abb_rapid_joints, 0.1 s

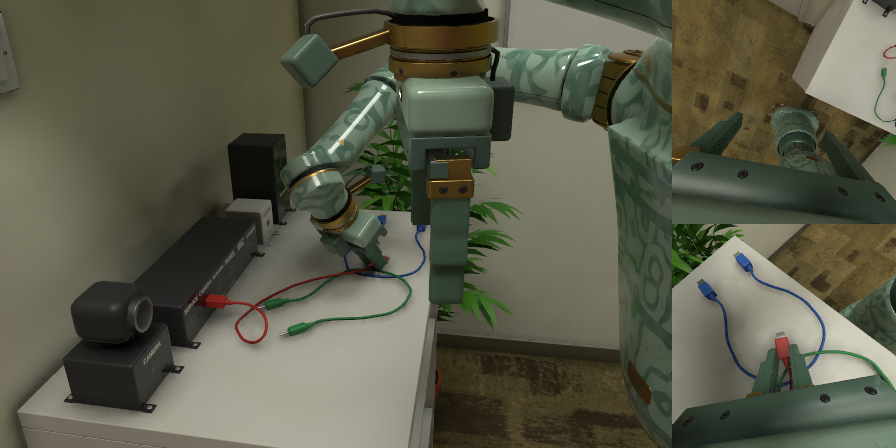R joints 111 37 -119 93 -123 124 -36, 464 -303 817, -41 -40 -82, -70 71 1, 17. L joints 146 45 -102 111 164 -120 105, 434 199 1089, 0 0 -100, 0 -100 0, 110. Torso joints 214. Base. Camera 488 591 1280, 4 -91 -41, -100 -2 -4
T_ROB_R: MoveAbsJ [110.8,37.4,-119.3,93.0,-123.2,123.7,-35.5], vmax, fine, tool0;
T_ROB_R: g_MoveTo 16.7;
T_ROB_L: MoveAbsJ [146.0,45.5,-102.2,110.8,164.2,-119.6,105.0], vmax, fine, tool0;
T_ROB_L: g_MoveTo 110.0;
Set_torso [213.9];
Set_base [0.0,0.0,0.0];

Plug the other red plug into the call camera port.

T_ROB_R: MoveAbsJ [114.3,36.7,-119.9,94.3,-122.6,125.8,-37.8], vmax, fine, tool0;
T_ROB_R: g_MoveTo 0.1;
T_ROB_L: MoveAbsJ [146.0,45.6,-102.2,110.9,164.2,-119.6,105.0], vmax, fine, tool0;
